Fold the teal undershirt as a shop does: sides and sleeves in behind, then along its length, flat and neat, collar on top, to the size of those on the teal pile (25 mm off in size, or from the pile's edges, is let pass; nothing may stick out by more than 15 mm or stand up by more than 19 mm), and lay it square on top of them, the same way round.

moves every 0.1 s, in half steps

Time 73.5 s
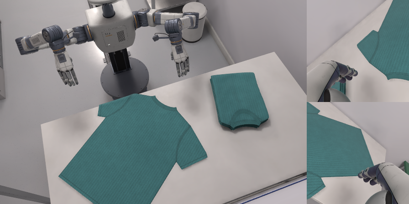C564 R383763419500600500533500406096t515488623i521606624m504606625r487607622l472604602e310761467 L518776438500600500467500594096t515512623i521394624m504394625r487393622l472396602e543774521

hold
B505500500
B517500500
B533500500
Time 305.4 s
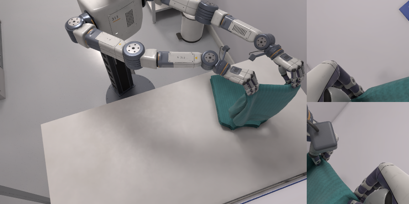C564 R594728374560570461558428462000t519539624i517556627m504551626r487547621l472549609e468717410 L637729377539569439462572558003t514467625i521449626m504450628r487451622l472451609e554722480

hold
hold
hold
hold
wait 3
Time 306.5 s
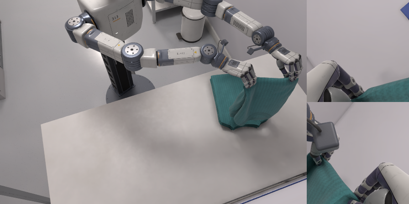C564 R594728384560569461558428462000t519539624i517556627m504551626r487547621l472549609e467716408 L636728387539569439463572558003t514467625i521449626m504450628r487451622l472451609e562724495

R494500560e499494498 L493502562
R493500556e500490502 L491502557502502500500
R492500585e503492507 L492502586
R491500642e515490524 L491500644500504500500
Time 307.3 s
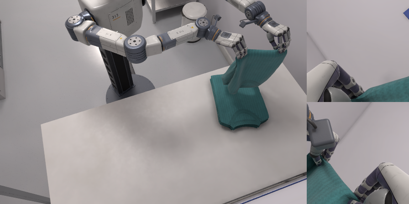C564 R591728418561569460558428463000t519539624i517556627m504551626r487547621l472549609e470714413 L633728421538569438464572559003t514467625i521449626m504450627r487451622l472451609e568726536

R511516324e478512462 L508516327502496500500
R511518322e483512469 L510516326
R506510378e492512484 L509508383500496498500
R502502431e495506495 L507500436
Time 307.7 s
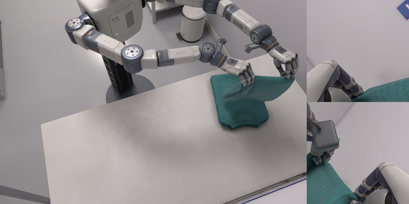C564 R593732385560570461559429462000t519539624i517556627m504551626r487547621l472549609e467716408 L635732388538570440463571560003t514467625i521449626m504450627r487451622l472451609e565725504

R501498451 L507498452
R503500445 L507500446
R503512437 L504512439500498500500
R501534459502500500500 L503536462502498500500
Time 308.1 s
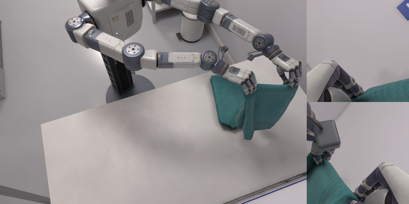C564 R594733375560570461559428462000t519539624i517556627m504551626r487547621l472549609e468718409 L636733378538570440462572559003t514467625i521449626m504450627r487451622l472451609e557725485

R499560494501500502500 L500564498504498501500
R501610529501500504500 L502610533506498501500
R500652551503500507500 L504650554505500503500
R499650574504500507500 L501648572505502503500e528568591
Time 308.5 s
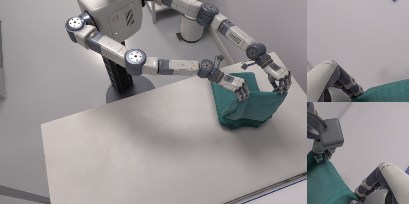C564 R594759382557573463562432461000t519539624i517556627m504551626r487547621l472549609e468730410 L636759385537573443460568561003t514467625i521449626m504450627r487451622l472451609e558736490

R494612585 L494612587503502503500e539540614
R491560590 L488564594501502502500e530534618
R489524590 L487528591501504502500e516534605
R494504560501500502500 L492500560500502500500
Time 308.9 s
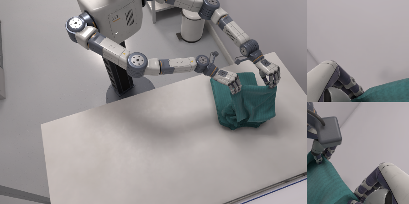C564 R592771401557574463562432460000t519539624i517556627m504551626r487547621l472549609e468739413 L635771404536574444461567563003t514467625i521449626m504450627r487451622l472451609e564745513

R499502522 L496498524
hold
R499502494
hold
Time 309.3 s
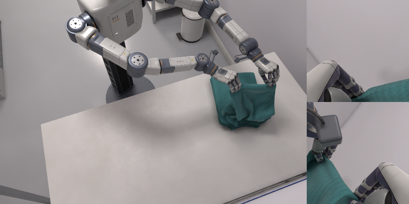C564 R592771401556575464562433459000t519539624i517556627m504551626r487547621l472549609e469739414 L634771404536574444461567563003t514467625i521449626m504450627r487451622l472451609e564746516

hold
R499498504
R501500504 L501498504
R501500502
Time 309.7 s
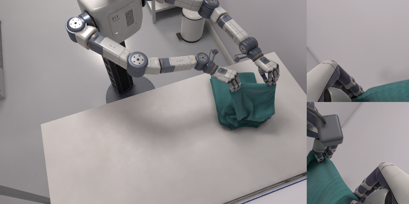C564 R592771402556575464563433460000t519539624i517556627m504551626r487547621l472549609e469739414 L634771405536574443461567563003t514467625i521449626m504450627r487451622l472451609e564746517

hold
hold
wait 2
R499494496 L501494496
R500486492499500498500 L502488492
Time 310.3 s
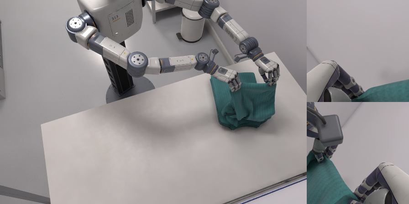C564 R592770402556574463562433460000t519539624i517556627m504551626r487547621l472549609e469738414 L634770405536574443461567563003t514467625i521449626m504450627r487451622l472451609e564746517

R499476487 L501478488
R500470484 L500470484
R499464479 L501464480498500500500
R499460477 L502460476
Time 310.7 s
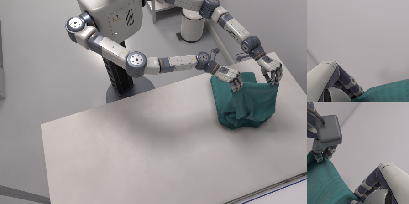C564 R592763398557574463562432460000t519539624i517556627m504551626r487547621l472549609e468736412 L635764401536574443461567563003t514467625i521449626m504450627r487451622l472451609e564744513

R500456475499500498500 L501458478
R501456478 L501456478498500500500
R501456480 L503456480
R500454482499500498500 L502454482e503472480
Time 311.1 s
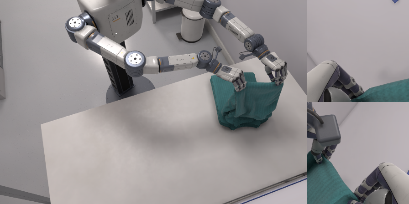C564 R593755393557573463561432460000t519539624i517556627m504551626r487547621l472549609e467731410 L635755397536573442461568562003t514467625i521449626m504450627r487451622l472451609e564740509

R500452484 L500454484499500498500
R500450484499500498500 L502452484
R499452485499500498500 L501452486498500500500
R499452485499500498500 L501452486496498499500
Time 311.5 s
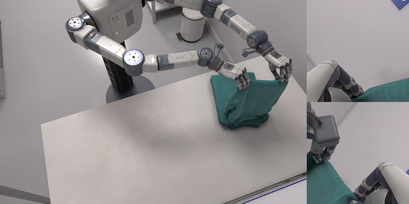C564 R593744390559571462560430461000t519539624i517556627m504551626r487547621l472549609e467727408 L635744393536572441462569561003t514467625i521449626m504450627r487451622l472451609e564734505

R500454484499500498500 L501454486
R500456482499500498500e497472495 L502456482499500498500
R501460480 L501460478499500498500
R502464476499500498500 L500466473499498498500
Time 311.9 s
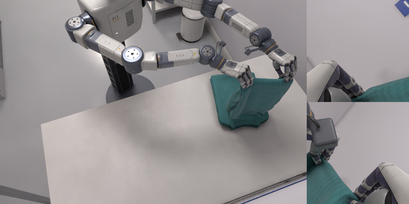C564 R593735385559570461559429462000t519539624i517556627m504551626r487547621l472549609e467721408 L635735389538571440462570560003t514467625i521449626m504450627r487451622l472451609e563730500

R502468467 L503468468498498500500
R502470464499498498500 L505470462498498500500
R502474464 L503476462
R500480465 L502480466499500498500
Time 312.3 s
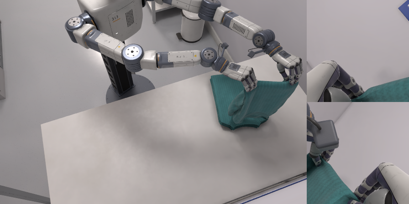C564 R594729378560569461559428463000t519539624i517556627m504551626r487547621l472549609e467719408 L636730382538570440462571559003t514467625i521449626m504450627r487451622l472451609e559725489

R500486473 L504484474
R500490482 L503490480
R500494492
hold
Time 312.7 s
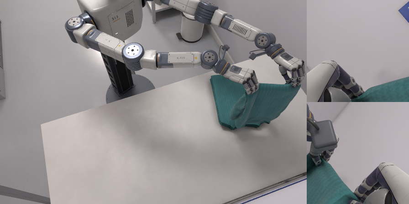C564 R594727374561569461559428463000t519539624i517556627m504551626r487547621l472549609e468718410 L636727377538570439462572559003t514467625i521449626m504450627r487451622l472451609e554722479

hold
hold
R500500500 L500500500500498500500
hold
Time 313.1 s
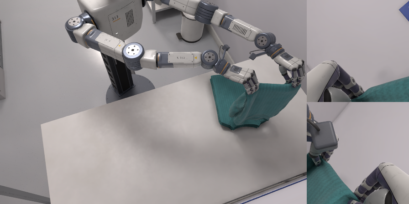C564 R594727374561569461558428463000t519539624i517556627m504551626r487547621l472549609e468718410 L636728377539570440462572559003t514467625i521449626m504450627r487451622l472451609e554722480

R500500500500500498500
hold
hold
hold
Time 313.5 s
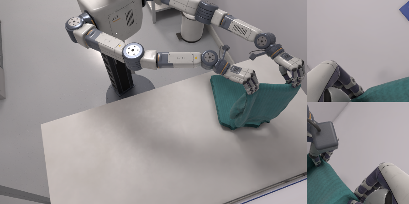C564 R594727374561569461558428463000t519539624i517556627m504551626r487547621l472549609e468718410 L636728377539570440462572558003t514467625i521449626m504450627r487451622l472451609e554722480

hold
hold
hold
hold
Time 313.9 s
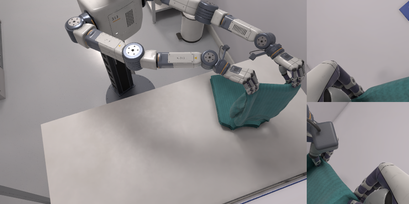C564 R594727374561569461558428463000t519539624i517556627m504551626r487547621l472549609e468718410 L636728377539570440462572558003t514467625i521449626m504450627r487451622l472451609e554722480

hold
hold
hold
hold
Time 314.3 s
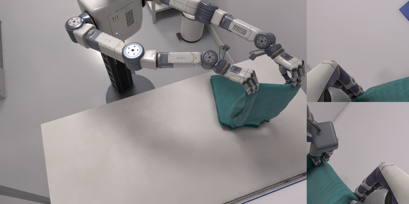C564 R594727374561569461558428463000t519539624i517556627m504551626r487547621l472549609e468718410 L636728377539570440462572558003t514467625i521449626m504450627r487451622l472451609e554722480

hold
hold
hold
hold
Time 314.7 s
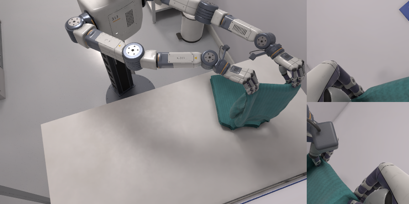C564 R594727374561569461558428463000t519539624i517556627m504551626r487547621l472549609e468718410 L636728377539570440462572558003t514467625i521449626m504450627r487451622l472451609e554722480

hold
hold
hold
hold
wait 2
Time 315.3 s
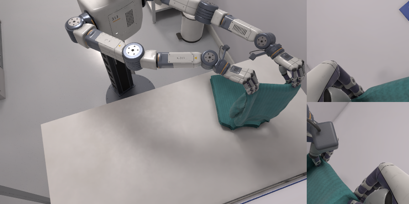C564 R594727374561569461558428463000t519539624i517556627m504551626r487547621l472549609e468718410 L636728377539570440462572558003t514467625i521449626m504450627r487451622l472451609e554722480

hold
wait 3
B500500496
B500500483
B500500466
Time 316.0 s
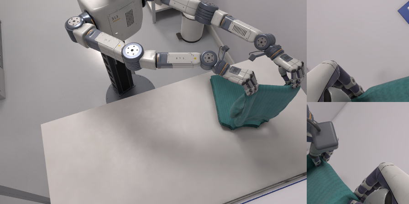C564 R593727373561569461558428462000t519539624i517556627m504551626r487547621l472549609e466718409 L636728376538570440462572559003t514467625i521449626m504450627r487451622l472451609e553722477

B500500451
B500500441
R495498497 B500500434
B500500435
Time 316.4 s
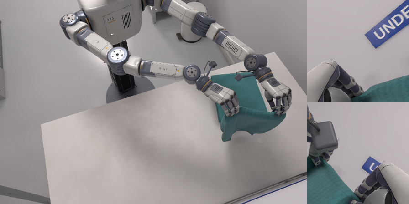C564 R566727345553569450550428452000t519539624i517556627m504551626r487547621l472549609e449718404 L609728340527570434474572565003t515467625i521449626m504450627r487451622l472451609e547722457

B500500439
B500500450
B500500464
B500500481
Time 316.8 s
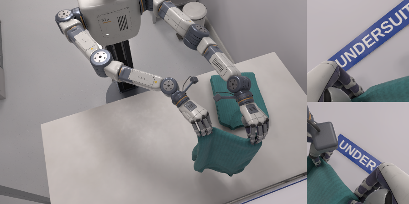C564 R540727326545569443542428445000t519539624i517556627m504551626r487547621l472549609e433718402 L581728315517570430484572568003t515467625i521449626m504450627r487452622l472451609e538722439

hold
R505500503500502502500
hold
hold
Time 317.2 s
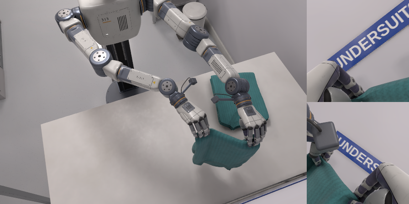C564 R539727325543569442542428445000t519539624i517556627m504551626r487547621l472549609e433718402 L580728314516570430484572568003t515467625i521449626m504450627r487452622l472451609e537722438

hold
hold
hold
hold
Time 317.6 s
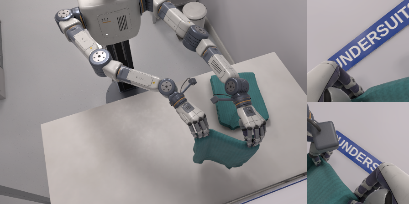C564 R539727325543569442541428445000t519539624i517556627m504551626r487547621l472549609e433718402 L579728313516570430484572568003t515467625i521449626m504450627r487452622l472451609e537722438

R500498502
R500500500
hold
hold
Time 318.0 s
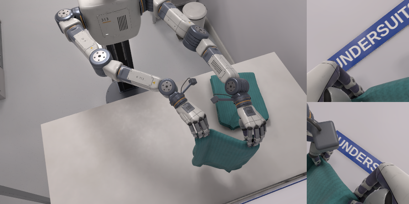C564 R539727325543569442541428445000t519539624i517556627m504551626r487547621l472549609e433718402 L580728313516570430484572568003t515467625i521449626m504450627r487452622l472451609e537722438

hold
hold
hold
hold
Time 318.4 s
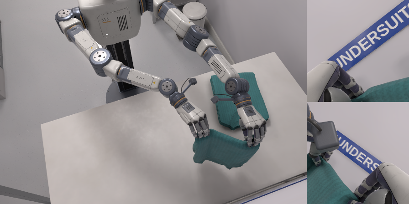C564 R539727325543569442542428445000t519539624i517556627m504551626r487547621l472549609e433718402 L580728313516570430484572568003t515467625i521449626m504450627r487452622l472451609e537722438

hold
hold
hold
hold
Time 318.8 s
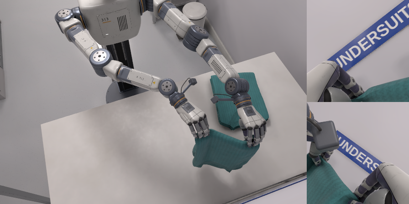C564 R539727325543569442541428445000t519539624i517556627m504551626r487547621l472549609e433718402 L580728313516570430484572568003t515467625i521449626m504450627r487452622l472451609e537722438

hold
hold
hold
hold
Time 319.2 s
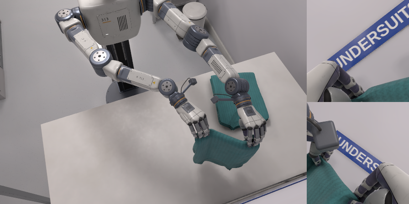C564 R539727325543569442541428445000t519539624i517556627m504551626r487547621l472549609e433718402 L580728313516570430484572568003t515467625i521449626m504450627r487452622l472451609e537722438

hold
hold
hold
hold
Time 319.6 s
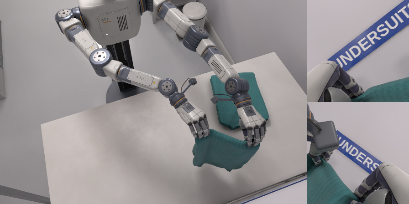C564 R539727325543569442541428445000t519539624i517556627m504551626r487547621l472549609e433718402 L580728313516570430484572568003t515467625i521449626m504450627r487452622l472451609e537722438

hold
hold
hold
hold
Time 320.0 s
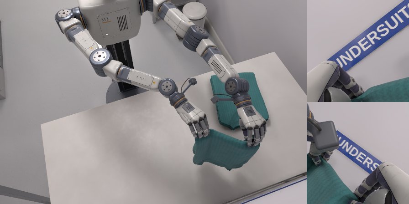C564 R539727325543569442541428445000t519539624i517556627m504551626r487547621l472549609e433718402 L580728313516570430484572568003t515467625i521449626m504450627r487452622l472451609e537722438

hold
hold
hold
hold
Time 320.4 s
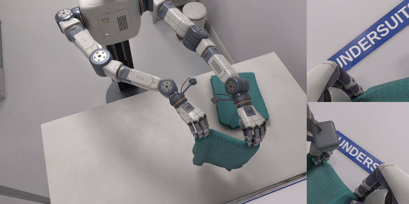C564 R539727325543569442541428445000t519539624i517556627m504551626r487547621l472549609e433718402 L580728313516570430484572568003t515467625i521449626m504450627r487452622l472451609e537722438

hold
hold
hold
hold
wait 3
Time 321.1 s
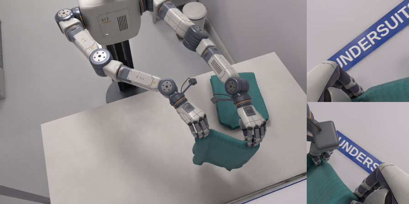C564 R539727325543569442541428445000t519539624i517556627m504551626r487547621l472549609e433718402 L580728313516570430484572568003t515467625i521449626m504450627r487452622l472451609e537722438

R498508501e497510497 L500508500e500508500
R500522502e498522500 L500522500e500524500
R500536500e500536500 L500538500e500538500
R500546498e500546500 L500548500e502546500
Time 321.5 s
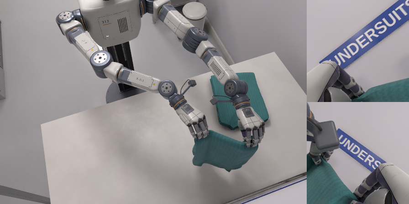C564 R539731325543569442542428445000t519539624i517556627m504551626r487547621l472549609e433722402 L580731314516570430484572568003t515467625i521449626m504450627r487452622l472451609e537726438

R500558500e499554498 L502558500e501554502
R500554500e498550500 L500554500e502552500
R500546500e500546500 L498546500e500546500
R498538501e498540500 L500536502e500538500
